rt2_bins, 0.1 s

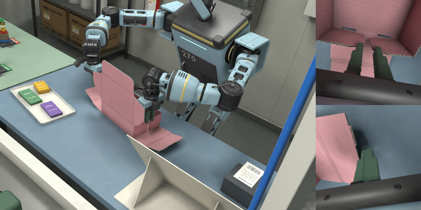R 541 -278 40, 0 14 -99, 1 -99 -14, 0. L 540 128 79, -6 1 -100, -100 0 6, 19. Base. Camera 1375 912 933, -62 -55 -56, -72 68 12

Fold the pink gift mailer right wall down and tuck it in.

0 128 132 135 128 128 128 255 128 128 128 128 128 128 206 128 128 128
